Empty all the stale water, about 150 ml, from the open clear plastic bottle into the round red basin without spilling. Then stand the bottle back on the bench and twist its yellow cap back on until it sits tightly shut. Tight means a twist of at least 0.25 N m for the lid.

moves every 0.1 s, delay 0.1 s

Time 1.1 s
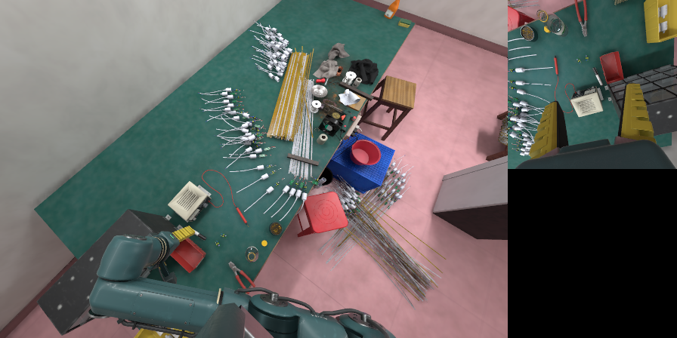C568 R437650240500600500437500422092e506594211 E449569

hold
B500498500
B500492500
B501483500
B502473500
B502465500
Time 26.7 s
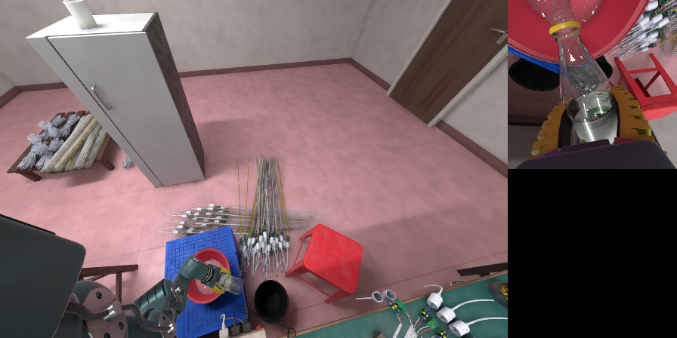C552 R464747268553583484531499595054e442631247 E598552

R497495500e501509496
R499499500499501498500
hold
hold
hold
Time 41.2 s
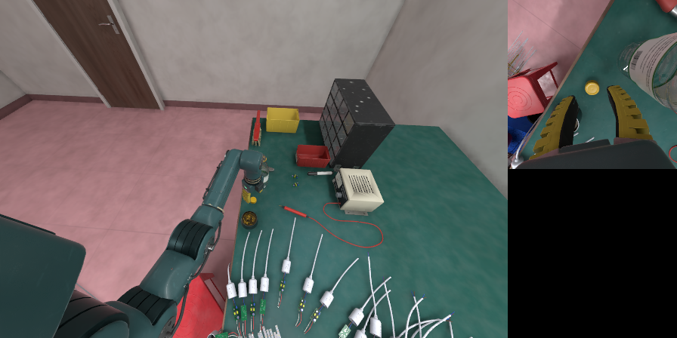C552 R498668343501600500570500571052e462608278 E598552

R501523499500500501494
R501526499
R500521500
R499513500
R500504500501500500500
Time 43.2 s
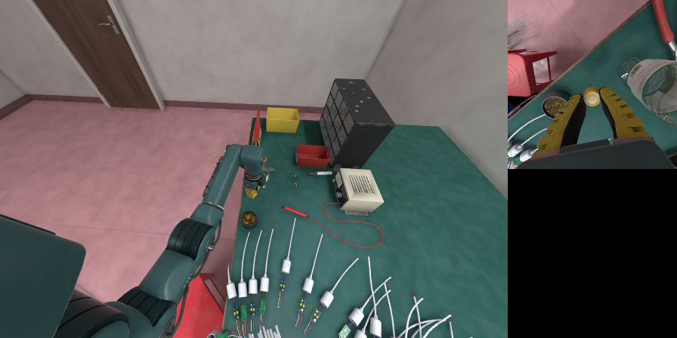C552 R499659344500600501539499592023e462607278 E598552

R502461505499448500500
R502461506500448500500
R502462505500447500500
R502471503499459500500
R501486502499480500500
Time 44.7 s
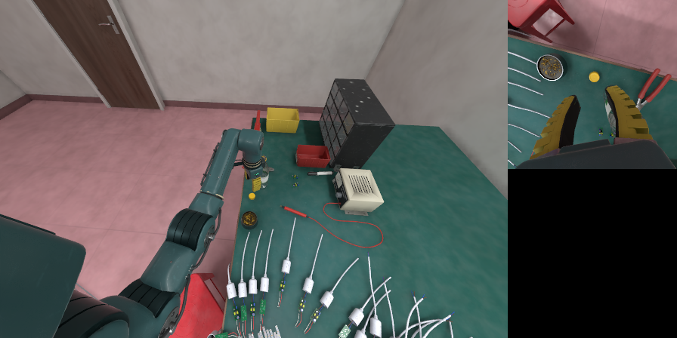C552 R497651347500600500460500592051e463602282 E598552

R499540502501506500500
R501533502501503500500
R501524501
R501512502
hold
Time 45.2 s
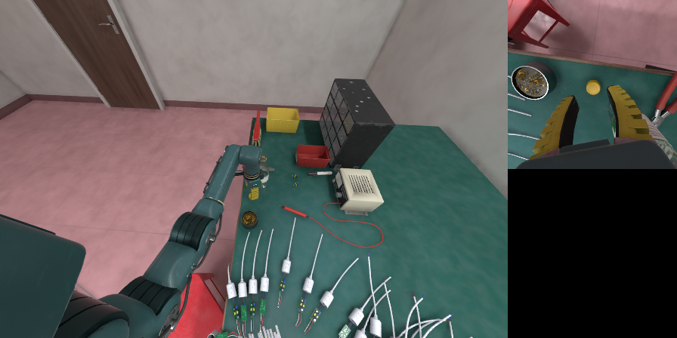C552 R497668348500600499468500595052e462606282 E598552

hold
hold
R500511500500500500497
R500522500500500500494
R500526499
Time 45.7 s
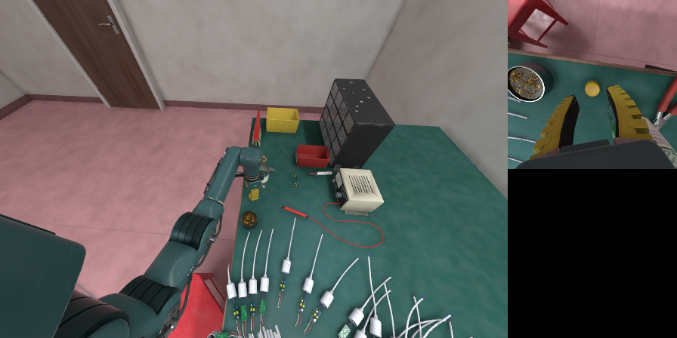C552 R497671348500600500468500595048e462607282 E598552

R500521500501500499500
R500512500
hold
R500500500
R500500500500500500460
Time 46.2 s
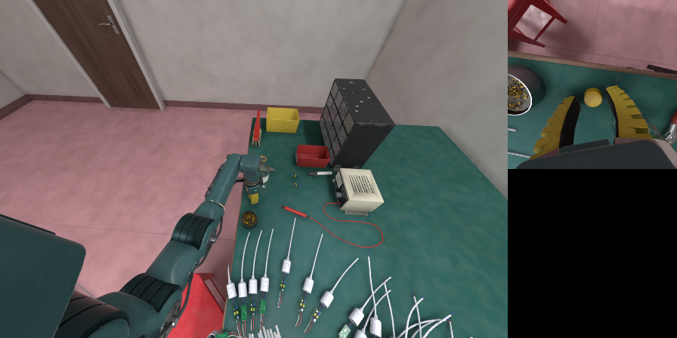C552 R497678348500600500468500595047e462609282 E598552

R500500500500500500460
R500500500500500500460
R500500500500500500467
hold
hold
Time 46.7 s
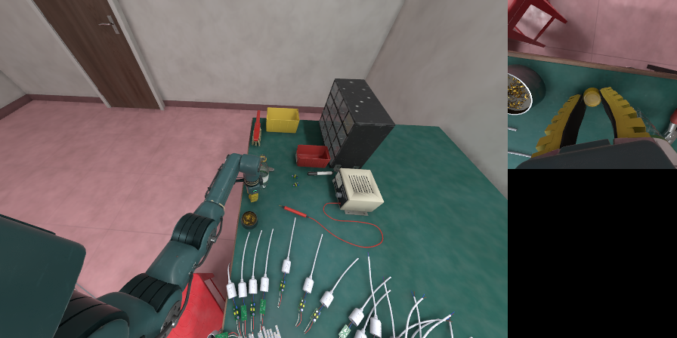C552 R497678348500600500468500595025e462609282 E598552

hold
hold
R497484495500497500500
R494466490500492501500
R494455491500484501500
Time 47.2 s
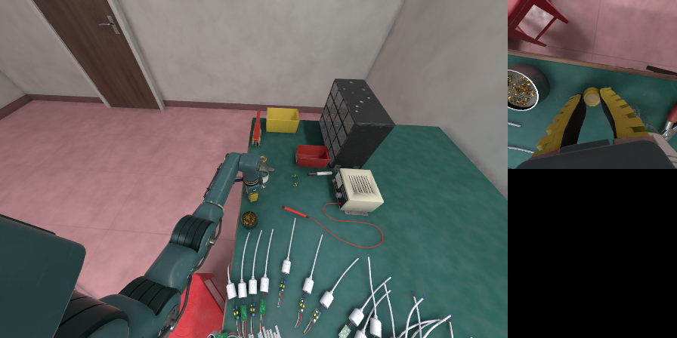C552 R496673347501600501465500594023e462609281 E598552

R497455496499475501500
R501453503499463500500
R504451507499453500500
R506450509499447500500
R506449509499445500500
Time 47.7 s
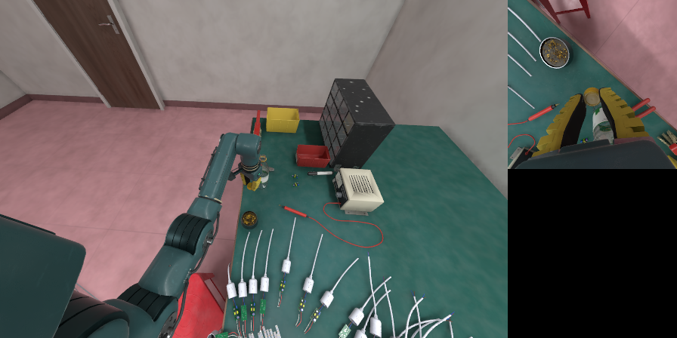C552 R496649347500600500417500555023e462604280 E598552

R506449509500445500500
R506450509500446500500
R507457509500446500500
R507465510500446500500
R507481511500446500500
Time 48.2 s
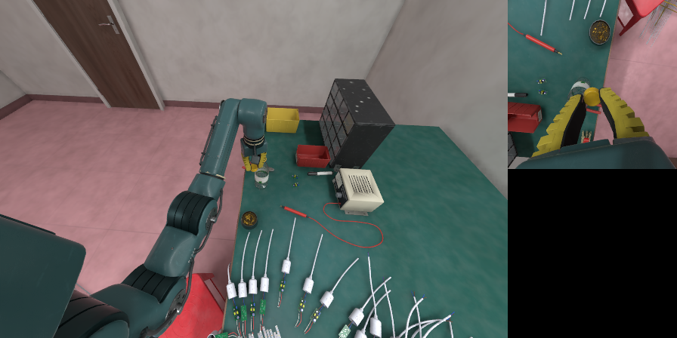C552 R499624352500600500409500459023e465591289 E598552

R507494512500446500500
R508501512500445500500
R509501513501445499500
R508501513501446499500
R508502512501446500500
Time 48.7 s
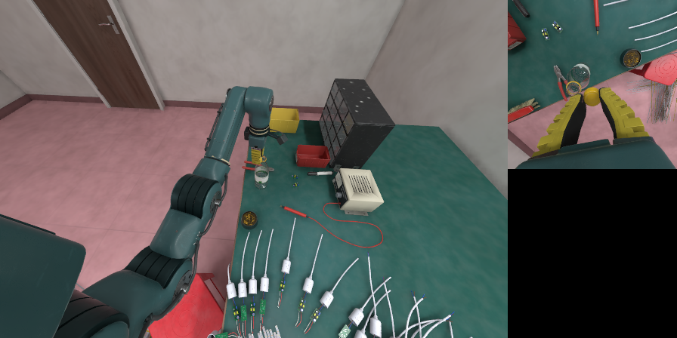C552 R503621358500600499485499401023e468584295 E598552

R508501512501446500500
R508501512501446500500
R507501511501451500500
R506501510501459500500
R504501506500471499500
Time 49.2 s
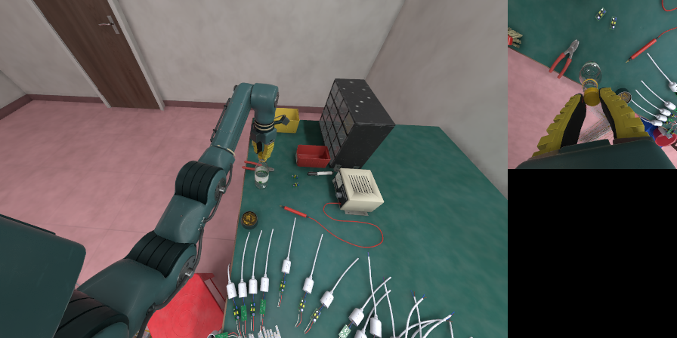C552 R507622364499600500571500429023e470579300 E598552

R502500504500483499500
R501500501500492500500
hold
hold
hold
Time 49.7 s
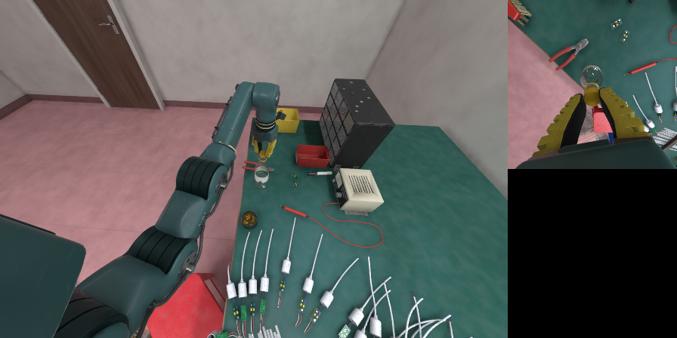C552 R508622366500600500585500447023e471577302 E598552

R499505501
R498510501
R498511500
R500508500501500500500
hold
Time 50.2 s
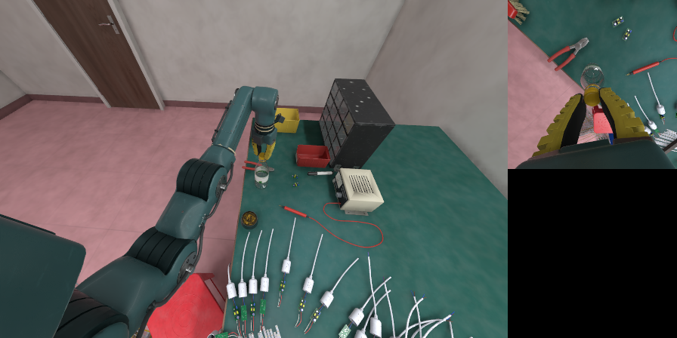C552 R508625366500600500585500447023e471578302 E598552

hold
hold
hold
R500502500
R499504499
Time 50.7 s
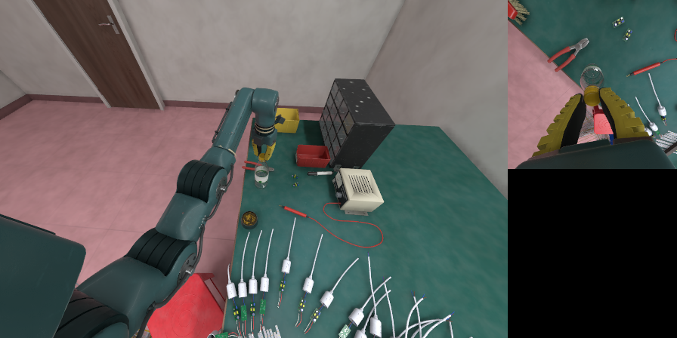C552 R508626366500600500585500447023e471579301 E598552

R499505498500508500500
R499506498500521500500
R499507498499535500500
R500507498499545500500
R500507498499551500500
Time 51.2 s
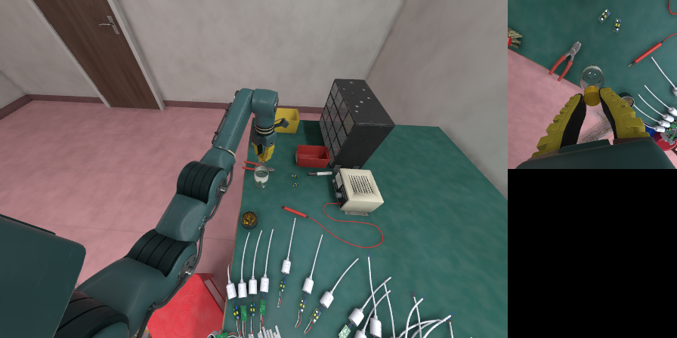C552 R508626366500600501560500420023e471580301 E598552

R500507498500554500500
R500508498500554500500
R500508498499554500500
R500507497499554501500
R499508497499554501500
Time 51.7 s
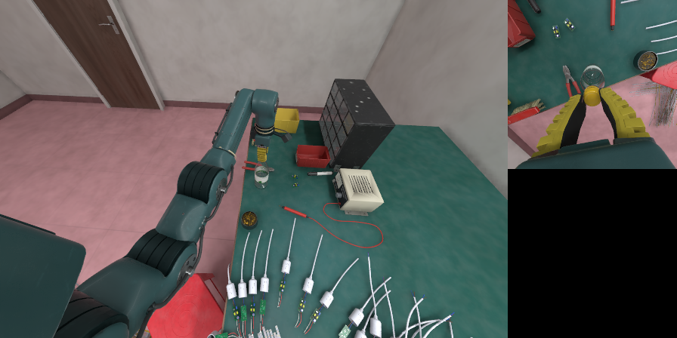C552 R508627366500600501469501405023e471580301 E598552

R499508497499554500500
R499508497499554500500
R499508497499554501500
R499508497499554501500
R499508497499553501500
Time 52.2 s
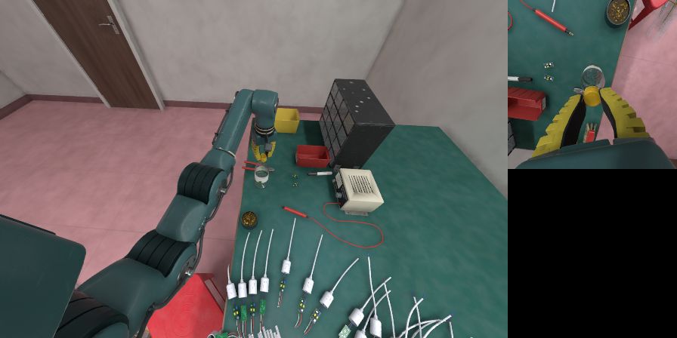C552 R508627366500600501404501473023e471581301 E598552

R499508497499553501500
R499509497499554501500
R499509497499554501500
R498508497500554501500
R498508497500554500500
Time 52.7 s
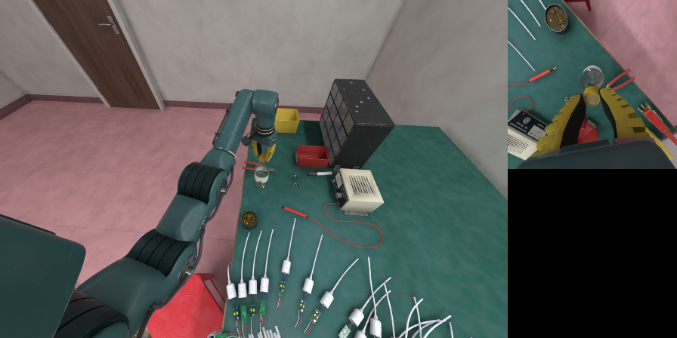C552 R508627366500600501423500564024e471581301 E598552

R499508497499554500500
R499508498499554501500
R499508497499554501500
R499508497499542500500
R499508497499521500500
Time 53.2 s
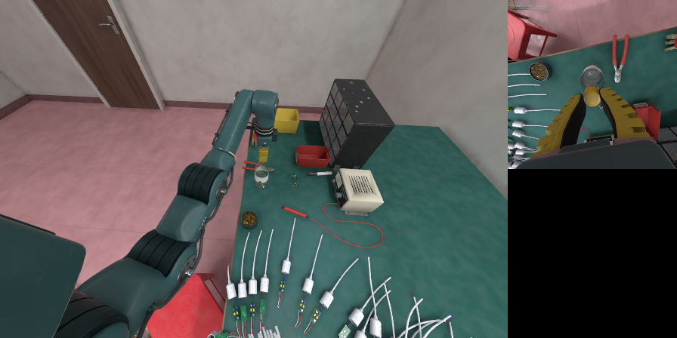C552 R508627365500600501509499600024e471581301 E598552

hold
hold
R499508497499501500500
R498511497
R498514496
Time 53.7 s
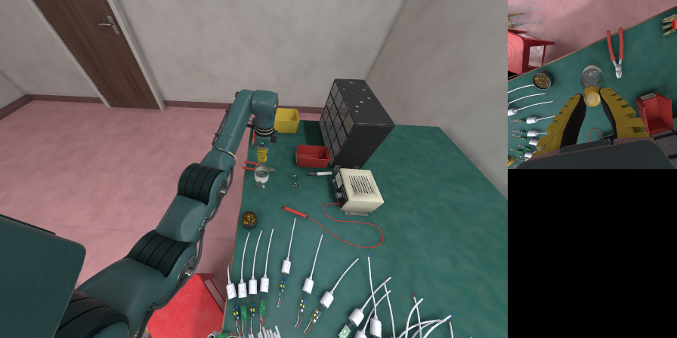C552 R508627366500600501520499598024e471581301 E598552

R498517496
R498518495499500501500
R497519494
R497520493498502501500
R497520493497510501500
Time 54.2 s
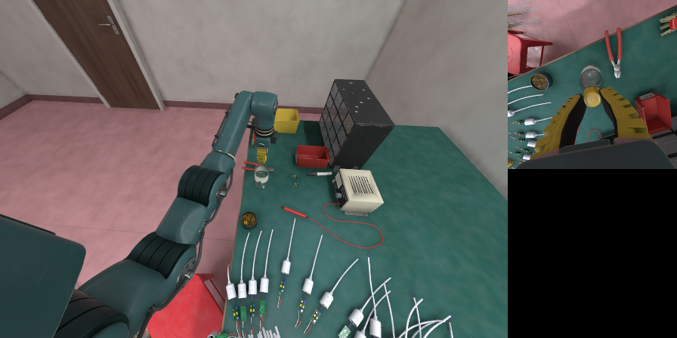C552 R508628366501600503520497598026e470582300 E598552

R497520493497521501500
R496520494498535502500
R496519494498547502500
R497519494498553502500
R496520494498553502500
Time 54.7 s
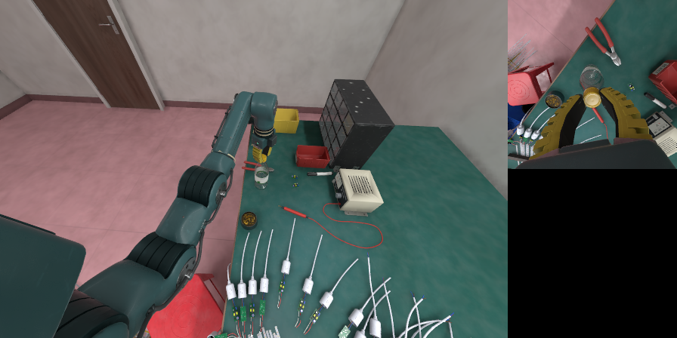C552 R508628366501600502569498572028e470583300 E598552

R496520495498538502500
hold
R497519494
hold
R497518494
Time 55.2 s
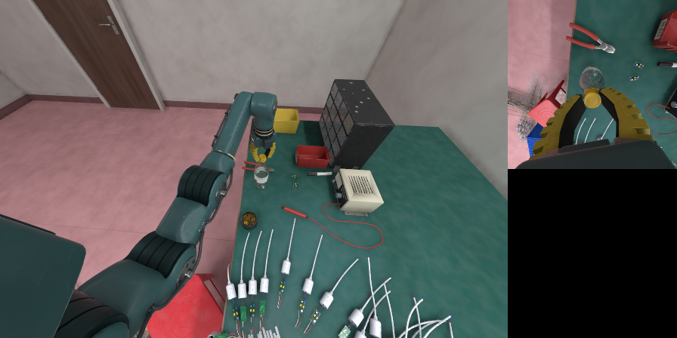C552 R508628366501600502593499538028e470583300 E598552

R498511496
R499502499498501501526
R500500500
hold
hold
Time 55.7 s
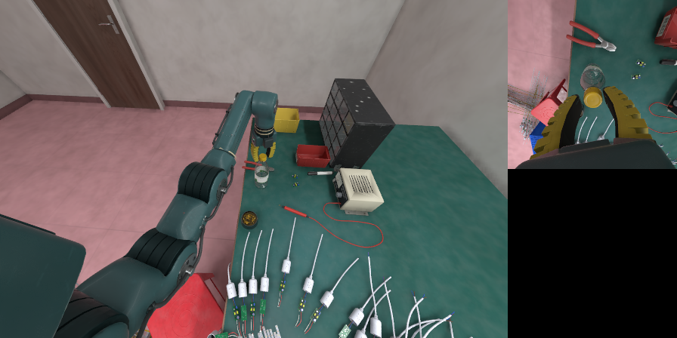C552 R508628366500600500593500537046e471581302 E598552

R500499500
hold
R500499500500500500511
R500492500
R499483500500500500518
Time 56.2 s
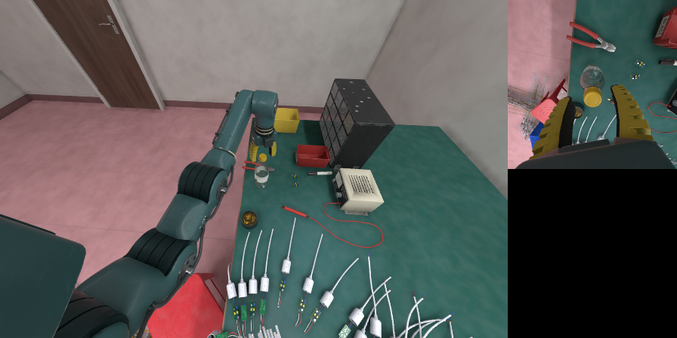C552 R508627366500600500593500536067e471581302 E598552

R490475501
R477473501500500500511
R468475501
R466479500500500500504
R472483500
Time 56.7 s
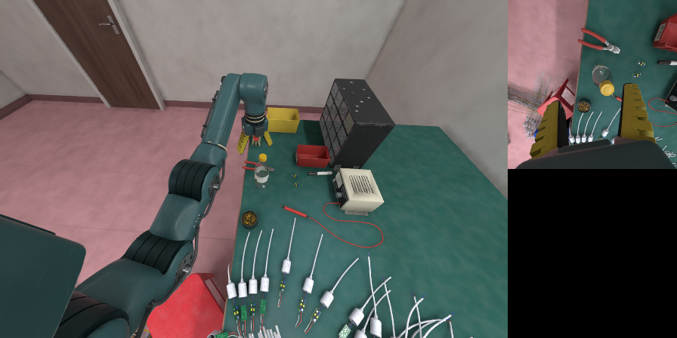C552 R498615366500600501593499536091e467578301 E598552

R479488500
R489494500
R496498500
hold
Re499483497
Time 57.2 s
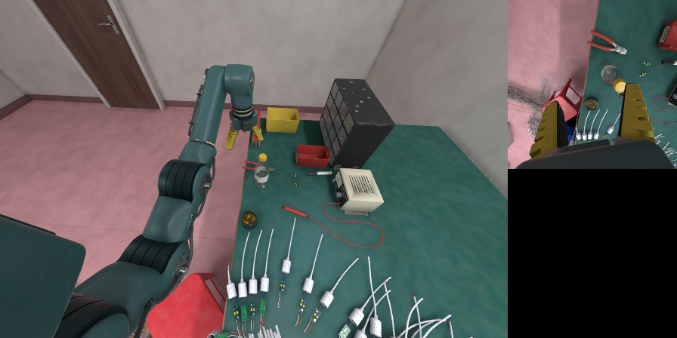C552 R490610366500600501593499536092e462577301 E598552

R500500500
hold
hold
hold
hold
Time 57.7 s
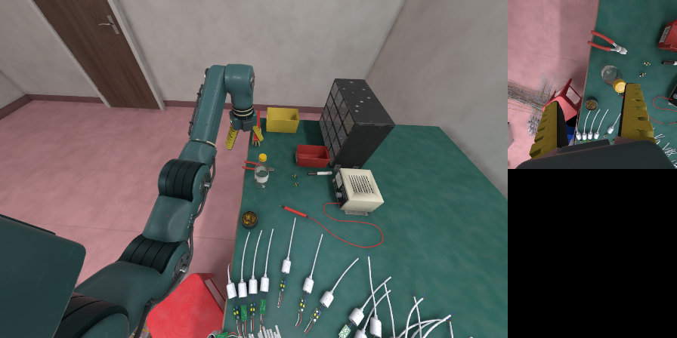C552 R490610366500600500593500536092e462577301 E598552

hold
hold
hold
hold
hold
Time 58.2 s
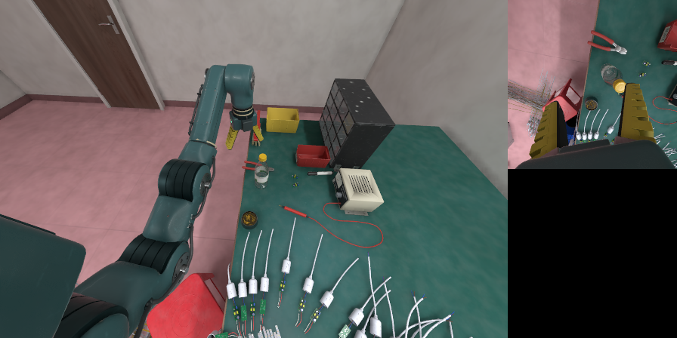C552 R490610366500600500593500536092e462577301 E598552

hold
hold
hold
hold
hold
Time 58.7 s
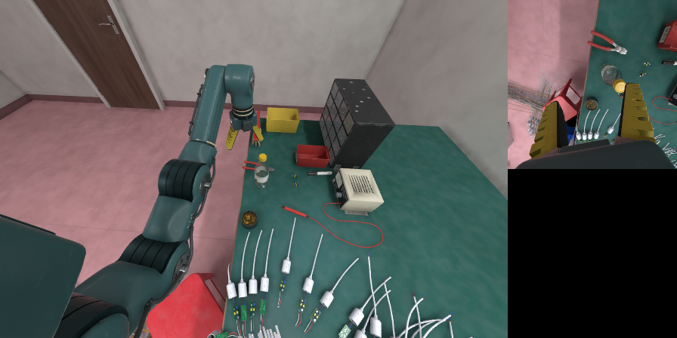C552 R490610366500600500593500536092e462577301 E598552

done
